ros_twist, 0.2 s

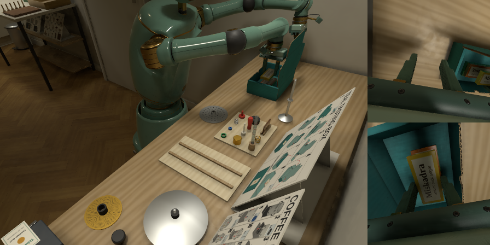R 591 84 86, 1 -1 -100, -96 28 -1, 45. L 698 293 133, 12 -17 -98, -28 -95 14, 44. Base. Camera 625 -1056 666, -32 70 -63, 93 37 -6

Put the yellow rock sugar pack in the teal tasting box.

right_twist: {linear: {x: -0.001, y: 0.000, z: -0.095}, angular: {x: 0.00, y: 0.00, z: 0.00}}
right_gripper: {position: 0.041}
left_twist: {linear: {x: 0.000, y: 0.000, z: 0.000}, angular: {x: 0.00, y: 0.00, z: 0.00}}
left_gripper: {position: 0.044}
cmd_vel: {linear: {x: 0.000, y: 0.000}, angular: {z: 0.00}}
